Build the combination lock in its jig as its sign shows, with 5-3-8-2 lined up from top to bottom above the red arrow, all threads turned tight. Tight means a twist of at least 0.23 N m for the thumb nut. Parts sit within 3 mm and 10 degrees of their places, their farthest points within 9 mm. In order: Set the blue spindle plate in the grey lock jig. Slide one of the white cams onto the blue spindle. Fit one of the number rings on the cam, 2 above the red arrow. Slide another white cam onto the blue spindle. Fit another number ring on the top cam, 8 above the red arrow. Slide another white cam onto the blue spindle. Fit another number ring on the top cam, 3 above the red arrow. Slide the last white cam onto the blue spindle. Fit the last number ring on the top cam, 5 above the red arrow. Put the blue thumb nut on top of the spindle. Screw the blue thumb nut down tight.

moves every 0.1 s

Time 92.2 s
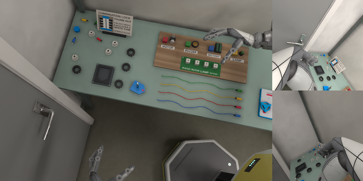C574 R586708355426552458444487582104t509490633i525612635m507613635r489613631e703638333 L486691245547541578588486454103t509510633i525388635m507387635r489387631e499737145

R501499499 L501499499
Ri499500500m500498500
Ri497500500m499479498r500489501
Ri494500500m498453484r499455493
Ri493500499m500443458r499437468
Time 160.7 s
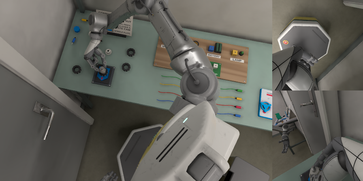C574 R458763355544567440417505444010t515529634i518563635m507549567r489546561e517672385 L470799225562499578487401509103t509510633i525388635m506387635r489387631e494736134

R501517499
R500513499
R501508500
R501504499
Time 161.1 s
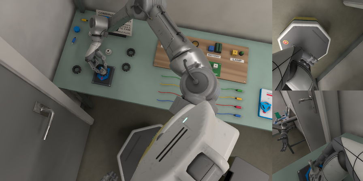C574 R458768355544567440417505444010t515529634i518563635m507549567r489546561e515677384 L470799225562499578487401509103t509510633i525388635m506387635r489387631e494736134

hold
hold
hold
R501499499500500501500t502507499i501493498
R501499499501500501500t500501500i500499500
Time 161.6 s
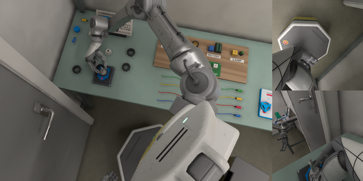C574 R458768355543567440417504444011t515529634i518563636m507549567r489546561e515677384 L470799225562498578487401509103t509510633i525388635m506387635r489387631e494736134

Rt500499500i500501500
R501499500501500501500
R501498499502500501500t500499500i500501500
R500497500
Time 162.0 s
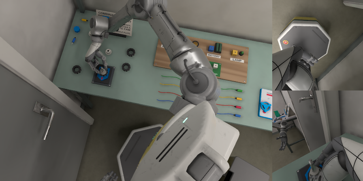C574 R458768355543569442417505444014t515527634i518565636m507549567r489546561e516676384 L470799225562498578487401509103t509510633i525388635m506387635r489387631e494736134

R498493504t499495500i499505500m500500501
R495489509500502501500t499493500i499512500m500500502r500498505
R497486513500507501500t499491500i499514500m500498508r500497507
R502487515501512500500t498490500i499514500m500499505r500498507
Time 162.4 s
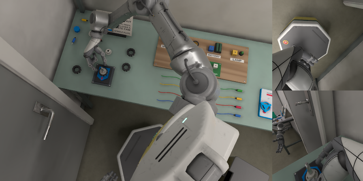C574 R456764359538570439413504450028t513519634i517578636m507547573r489543566e518673385 L470799225562498578487401509103t509510633i525388635m506387635r489387631e494736134

R512491515501516500500t498490500i499512500m499499508r500500505
R519495514501518501500t498489500i500511500m499500506r500500504
R524498514501518501500i500509500
R525499514501518501500m500500502
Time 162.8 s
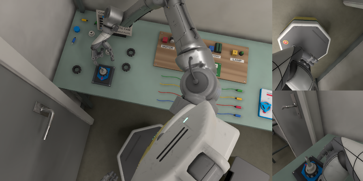C574 R463762366521571433404504474046t511507634i516592636m506547579r489543571e533668391 L471799225562498578487401509103t509510633i525388635m506387635r489387631e494736134

R525500514500518500500t500500499
R525500513500518500500t500502500e539493504
R525500513501518500500t500502500
R525499512501518501500t500502500
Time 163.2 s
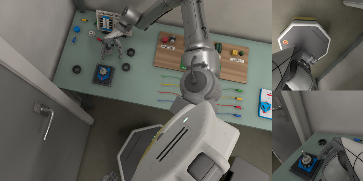C574 R473762372503572430400504501045t512508634i516593636m506547580r489543571e551665393 L470799225562498578487401509103t509510633i525388635m506387635r489387631e494736134

R526499512501518501500
R525500512501518500500
R525500512501518500500
R525500512501518500500
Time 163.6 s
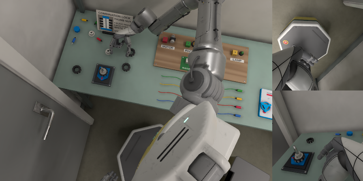C574 R482763378484572433404504527044t512509634i516593636m506547580r489543571e570663391 L470799225562499578487401509103t509510633i525388635m506387635r489387631e494736134

R525499512501518500500
R524499512501518500500
R524499512501518500500
R523500512501518500500
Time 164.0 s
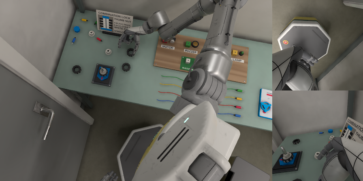C574 R492763384467573440415504552044t512509634i516593636m506547580r489543571e587663387 L470799225562499578487401509103t509510633i525388635m506387635r489387631e494736134

R519500510501515499500e536508484
R514500504500510499500e530511485
R508501499500508500500
R510501502500509500500
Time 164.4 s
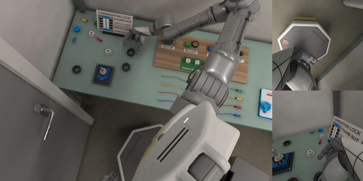C574 R497764386459573446424505564044t512509634i516593636m506547580r489543571e601670380 L470799225562499578487401509103t509510633i525388635m506387635r489387631e494736134

R517500509501514500500e550557454
R518500511502518500500e546565445
R517504509502520499500e534569441
R510507505501519500500e518568443
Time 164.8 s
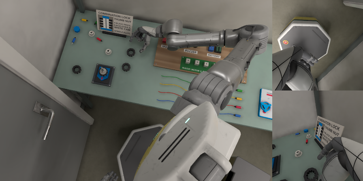C574 R504765390448575459442505581044t512509634i516593636m506547580r489543571e619694359 L471799225562499578487401509103t509510633i525388635m506387635r489387631e494736134

R501510501501517500500
R496510497501515500500
R495506497501509500500
R496501498
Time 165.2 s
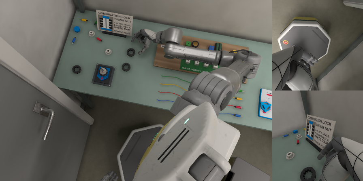C574 R503768390443576469457504590044t512509634i516593636m506547580r489543571e620715341 L470799225562499578487401509103t509510633i525388635m506387635r489387631e494736134

hold
hold
hold
hold
R499499499
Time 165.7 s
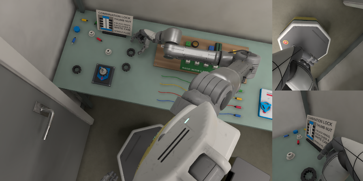C574 R503768390442576469457504590044t512509634i516593636m506547580r489543571e620716341 L470799225562499578487401509103t509510633i525388635m506387635r489387631e494736134

R498499498
hold
R500499499
hold
Rt500499500i500502499
R498503498t500503500i500498499
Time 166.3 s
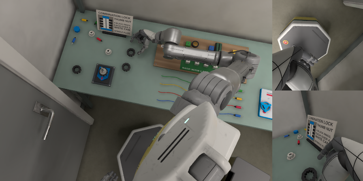C574 R502768390442575469457504590045t512509634i516593636m506547580r489543571e619716341 L470799225562499578487401509103t509510633i525388635m506387635r489387631e494736134

R493508496i500496500
R490513494t500503500i500494500
R488515493t500503500i500494500
R490513494t500503500i500495500
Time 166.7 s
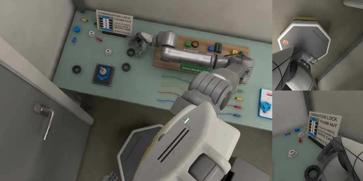C574 R498773388442575469457504590038t512512634i516587635m506547580r489543571e615722339 L470799225562499578487401509103t509510633i525388635m506387635r489387631e494736134

R493509495i500495500
R496504497t500502500i500495500
Rt500502500i500495500
Rt500502500i500495500
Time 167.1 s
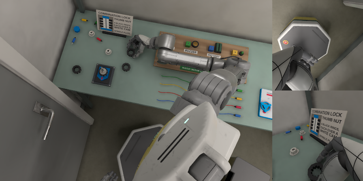C574 R496776387442576469457504590033t513515634i516581635m506547580r489543571e613725338 L470799225562499578487401509103t509510633i525388635m506387635r489387631e494736134

Rt500503500i500496500
Rt501503500i500496500
Rt501504500i500496500
Rt500499500i500499500
Rt501508499i501493498m500500499r500500499
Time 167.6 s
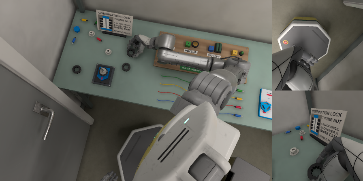C574 R496776387442576469457504590028t513517634i516578636m507547580r489543571e613725338 L470799225562499578487401509103t509510633i525388635m506387635r489387631e494736134

Rt501516497i502485496m500500497r500500497
Rt501523496i502480495m500500496
Rt501522496r500500497
Rt501522496i502480495m500500497r500500497
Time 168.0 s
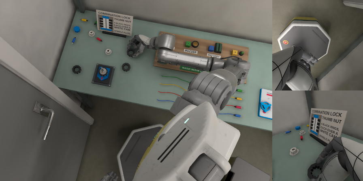C574 R496776387442575469457504590025t514520634i516576635m507547576r489543568e613725338 L470799225562499578487401509103t509510633i525388635m506387635r489387631e494736134

Rt502521496m500500497r500500497
Rt502521496m500500497r500500497
Rt501521496m500500497r500501497
R502500500t501522496m500500497r500501497
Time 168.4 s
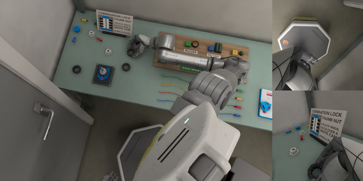C574 R496776387442575469457504590026t513519634i516576635m507547572r489544564e613725338 L470799225562499578487401509103t509510633i525388635m506387635r489387631e494736134

Rt501522496m500500497r500501497
Rt501522496m500501497r500501498
Rt501521496
Rt501521496m500501499r500502499
R500497499500501500500t501521496m500501499
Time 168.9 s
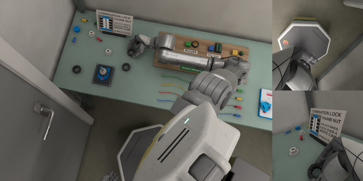C574 R497776387442575469457504590026t514520634i516576635m507548568r489546561e614724338 L470799225562499578487401509103t509510633i525388635m506387635r489387631e494736134

R498487497500504500500t501521496
R492476492500508501500t501521496
R481472481500513500500t501521496
R470473471500517500500t501521496
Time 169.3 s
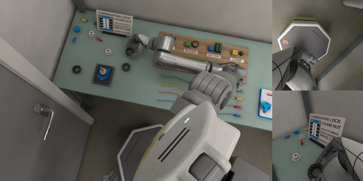C574 R493768384439575475467505594026t514520634i516576635m507549567r489547560e610732330 L471799225562499578487401509103t509510633i525388635m506387635r489387631e494736134

R464475467500519500500t501521496
R461478465500519500500t501521495e440542456
R461479464500519500500t501521495e435534459
R461479465500519500500t501521496e434526464
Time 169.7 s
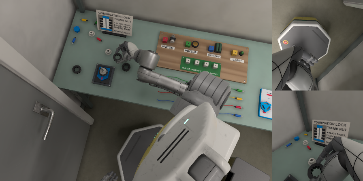C574 R477759370435575493495505600026t514520634i516576635m507549567r489547560e586750311 L470799224562499578487401509103t509510633i525388635m506387635r489387631e494736134

R461480465499518500500t501521496e442516482
R464483467499516500500t500521496e452508501
R472489474500513500500t500521496e464504508
R480495482500510501500t500521496e475502508
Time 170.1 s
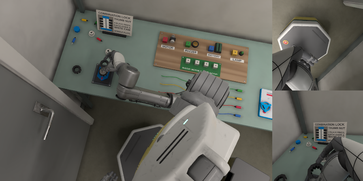C574 R463752357435575509519505598026t513520634i516576635m507549567r489547560e565755307 L470799224562498578487401509103t509510633i525388635m506387635r489387631e494736134

R490498491t500521496e487501505
R497499497t500519496i503482495e495500503
Rt500513498i502488498
R501500500t499509499i501491499
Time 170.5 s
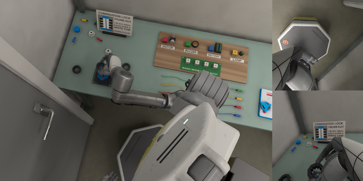C574 R460752355435575511524506597027t513519634i517576635m507549567r489547560e562755308 L470799224562498578487401509103t509510633i525388635m506387635r489387631e494736134

R501502500t499513498i501488498
R501507501499500500500t499514498i501486497e505498510
R501513501498500499500t500517497i502484496e509496517
R502518501t500517497e510497511
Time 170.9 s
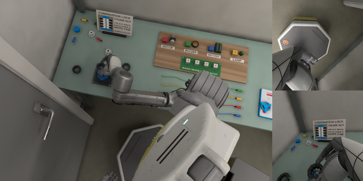C574 R460755355435576510524507597027t513519634i517576636m507549567r489547560e564754312 L470799224562498578487401509103t509510633i525388635m506387635r489387631e494736134

R502519501499500500500t500516497e509499501
R502516500t500517497e507500498
R501512499t500512498i501490498
R501506500t500512498
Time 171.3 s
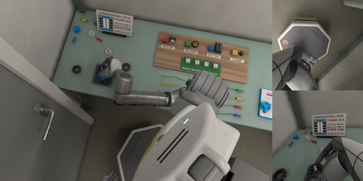C574 R460762355435576510524508597027t513519634i517576635m507549567r489547560e567754311 L470799224562498578487401509103t509510633i525388635m506387635r489387631e494736134

Rt500512498
Rt500512498i501489498
Rt500512499
Rt500512499
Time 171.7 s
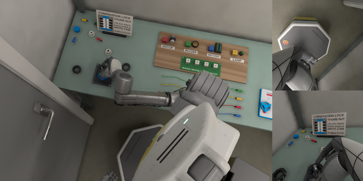C574 R460762355435576510524508597027t513519634i517576636m507549567r489547560e567754311 L470799224562498578487401509103t509510633i525388635m506387635r489387631e494736134

Rt500512498
Rt500512498
Rt500512498
Rt500512498
Rt500512498
Rt500512498
Rt500512498
R502501500t500512498
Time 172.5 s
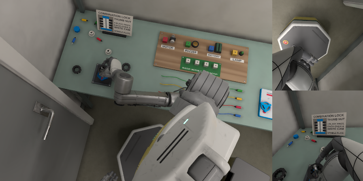C574 R460762355435576510524508597027t513519634i517576636m507549567r489547560e567754311 L470799224562498578487401509103t509510633i525388635m506387635r489387631e494736134

R502503500501501500500t500512498
R502504500t500512498
R501505500t500512498
R501505500t500512498
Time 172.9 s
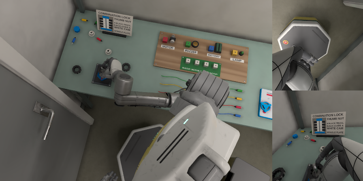C574 R460764355436576511524507597027t513519634i517576636m507549567r489547560e568754311 L470799224562498578487401509103t509510633i525388635m506387635r489387631e494736134

R501505500t500512498
R501505500t500512498
R502505500t500512498
R502503500t500512498
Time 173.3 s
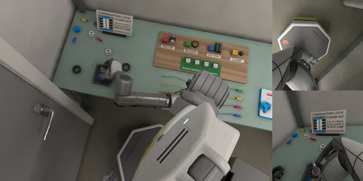C574 R460767355436576511524507597027t513519634i517576636m507549567r489547560e569754310 L470799224562498578487401509103t509510633i525388635m506387635r489387631e494736134

Rt500512498
Rt500512498
Rt500512498
Rt500512498
Rt500512498
Rt500512498
Rt500511499
Rt500505499i500495499
R501499500500500499500t500500499i500501500
Rt500499500
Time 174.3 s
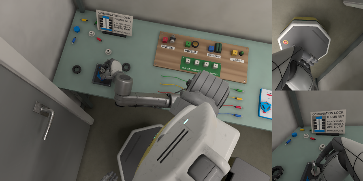C574 R460767355436576511524506597029t513518634i517577636m507549567r489547560e568754310 L470799224562498578487401509103t509510633i525388635m506387635r489387631e494736134

R500499500499500499500i500501500
R501499500499500499500t500499500
R501499500500500498500t500499500i500501500
R504495499500500499500t499496500i500505500m500500501r500499501
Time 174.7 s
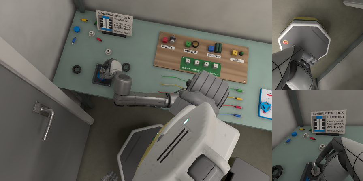C574 R460767355438578511525506597031t513516634i517579636m507549567r489547560e567754310 L470799224562498578487401509103t509510633i525388635m506387635r489387631e494736134

R509489498t499494500i500510500m500499506r500498505e504499502
R517482501500506501500t500496500m500498508r500499506e505500496
R524478505502514503500t500499500m500498508r500499506e502501492
R525486517503520504500t500502500m500500506r500499505e500500499
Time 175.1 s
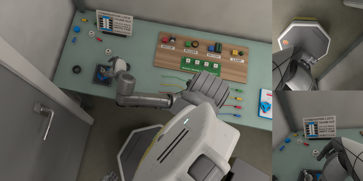C574 R468759357437575520537506593039t512512634i517588636m507546576r489545567e569754309 L470799224562498578487401509103t509510633i525388635m506387635r489387631e494736134

R520501534504523504500m500500504r500499504e496499507
R513512545504524504500r500499503e488500507
R507519545504524504500m500500502e480502504
R501520536504520503500e478501507
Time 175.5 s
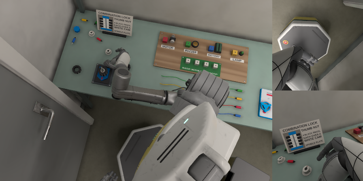C574 R472765376444570544565505576037t513514634i517588636m507547580r489543571e565754311 L470799225562498578487401509103t509510633i525388635m506387635r489387631e494736134

R496517524504515502500e480499514
R496510514503510501500e486498514
R498504505e493499508
R500501501
